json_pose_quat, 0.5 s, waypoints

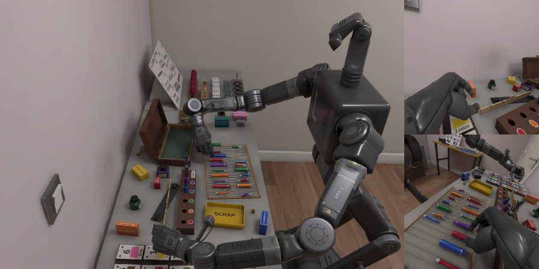R 454 -149 56, -38 -2 -93, -6 100 1, 7, tips 15 31 124, 16 62 125, 6 44 74, -10 40 66, -21 39 60. L 614 326 92, 21 -74 -64, -92 7 -38, 11, tips 15 -29 124, 15 -66 125, 7 -43 74, -10 -40 66, -21 -39 59. Base. Camera 493 1087 980, 0 -83 -56, -100 -2 2
{"right": {"position": [0.454, -0.149, 0.056], "rotation": [0.191, 0.033, -0.981, 0.002], "gripper": 0.007, "thumb": [0.015, 0.031, 0.124], "index": [0.016, 0.062, 0.125], "middle": [0.006, 0.044, 0.074], "ring": [-0.010, 0.040, 0.066], "little": [-0.021, 0.039, 0.060]}, "left": {"position": [0.614, 0.326, 0.092], "rotation": [0.160, 0.558, -0.714, 0.391], "gripper": 0.011, "thumb": [0.015, -0.029, 0.124], "index": [0.015, -0.066, 0.125], "middle": [0.007, -0.043, 0.074], "ring": [-0.010, -0.040, 0.066], "little": [-0.021, -0.039, 0.059]}, "base": [0.000, 0.000, 0.000]}

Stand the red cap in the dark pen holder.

{"right": {"position": [0.455, -0.148, 0.021], "rotation": [0.189, 0.036, -0.981, 0.007], "thumb": [0.015, 0.032, 0.124], "index": [0.015, 0.062, 0.126], "little": [-0.021, 0.039, 0.059]}, "left": {"position": [0.615, 0.325, 0.092], "thumb": [0.015, -0.028, 0.124], "index": [0.015, -0.065, 0.125], "little": [-0.022, -0.039, 0.059]}}
